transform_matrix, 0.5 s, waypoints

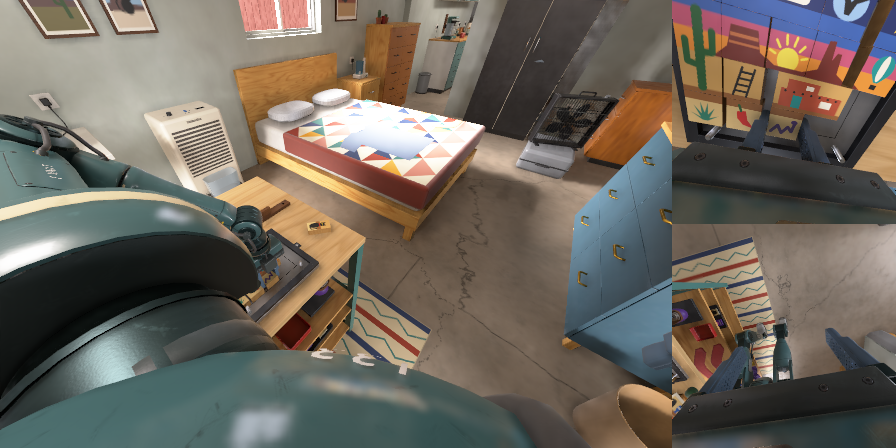R 356 -217 319, 0 0 -100, 0 -100 0, 110. L 240 417 32, 0 -1 -100, 100 -1 0, 39. Base. Head 39 44. Camera 93 52 572, 56 46 -69, 64 -77 0
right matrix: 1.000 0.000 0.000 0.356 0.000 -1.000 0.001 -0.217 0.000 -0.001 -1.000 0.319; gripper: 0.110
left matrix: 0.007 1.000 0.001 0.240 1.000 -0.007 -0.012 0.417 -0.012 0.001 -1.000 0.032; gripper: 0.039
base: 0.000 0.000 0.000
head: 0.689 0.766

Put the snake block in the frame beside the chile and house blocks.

right matrix: 1.000 0.000 0.000 0.356 0.000 -1.000 0.000 -0.216 0.000 0.000 -1.000 0.319
left matrix: 0.007 1.000 0.001 0.241 1.000 -0.007 -0.012 0.417 -0.012 0.001 -1.000 0.044; gripper: 0.054
